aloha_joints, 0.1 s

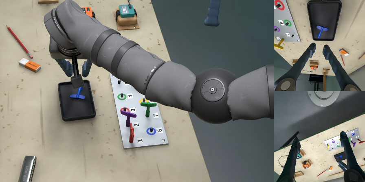R joints 88 37 -76 123 -129 127 -142, 399 -115 1036, 0 0 -100, -6 100 0, 124. L joints 69 7 -58 44 102 -93 -24, 710 16 879, 7 -42 -91, 99 17 0, 23. Camera 471 837 1678, 7 -69 -72, -99 -15 5
[1.207, 0.126, -1.005, 0.763, 1.783, -1.626, -0.427, 0.19, 1.542, 0.648, -1.324, 2.154, -2.249, 2.217, -2.473, 1.00]

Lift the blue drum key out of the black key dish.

[1.196, 0.119, -1.006, 0.744, 1.769, -1.605, -0.449, 0.19, 1.541, 0.648, -1.324, 2.154, -2.249, 2.217, -2.474, 1.00]
